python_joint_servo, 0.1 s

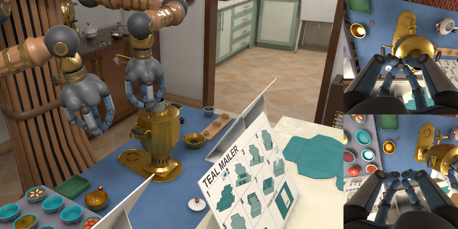R joints 64 71 -77 108 87 -98 -3, 642 -316 1040, 0 26 -97, 72 67 18, 13, tips 0 -16 179, 17 0 179, 0 17 179, -16 0 179. L joints 12 84 -87 89 86 -99 39, 642 -74 1025, -6 11 -99, -78 61 12, 20, tips 0 20 178, 20 0 178, 0 -20 178, -20 0 178. Torso joints 357. Base. Camera 1306 -899 1504, -50 74 -45, 83 55 -2
right.servo_j([1.117, 1.236, -1.339, 1.877, 1.511, -1.709, -0.050])
right.gripper.move(0.013)
right.move_thumb(0.000, -0.016, 0.179)
right.move_index(0.017, 0.000, 0.179)
right.move_middle(0.000, 0.017, 0.179)
right.move_ring(-0.016, 0.000, 0.179)
left.servo_j([0.203, 1.467, -1.524, 1.562, 1.499, -1.735, 0.687])
left.gripper.move(0.020)
left.move_thumb(0.000, 0.020, 0.178)
left.move_index(0.020, 0.000, 0.178)
left.move_middle(0.000, -0.020, 0.178)
left.move_ring(-0.020, 0.000, 0.178)
torso.move(0.357)
base.move(0.000, 0.000, 0.000)

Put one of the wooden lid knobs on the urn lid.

right.servo_j([1.116, 1.239, -1.335, 1.879, 1.516, -1.711, -0.046])
right.move_thumb(0.000, -0.016, 0.180)
right.move_middle(0.000, 0.016, 0.179)
left.servo_j([0.092, 1.546, -1.645, 1.457, 1.559, -1.777, 0.702])
left.gripper.move(0.006)
left.move_thumb(0.000, 0.008, 0.172)
left.move_index(0.004, 0.000, 0.169)
left.move_middle(0.000, -0.003, 0.169)
left.move_ring(-0.003, 0.000, 0.169)
torso.move(0.354)
